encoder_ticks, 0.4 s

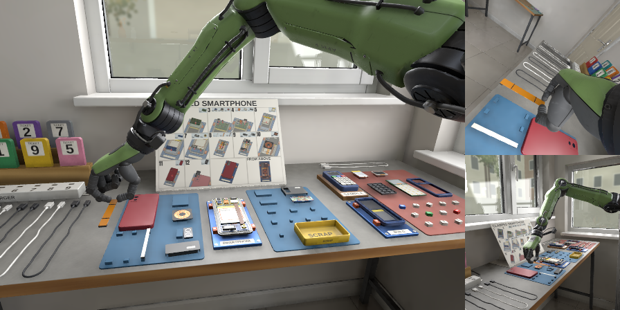R joints -50 124 89 0 125, 545 -462 85, 5 1 -100, 100 -1 5, 3, tips 18 33 106, 19 58 108, 7 45 63, -10 42 56. Torso joints 602. Base. Camera 383 94 375, -16 -93 -32, -99 17 2
1474,3463,3066,2052,3472,3,18,33,106,19,58,108,7,45,63,-10,42,56,602,0,0,2048

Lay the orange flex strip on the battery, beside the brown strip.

1465,3469,3068,2042,3479,0,18,37,104,19,53,106,7,45,63,-10,42,56,650,0,0,2048
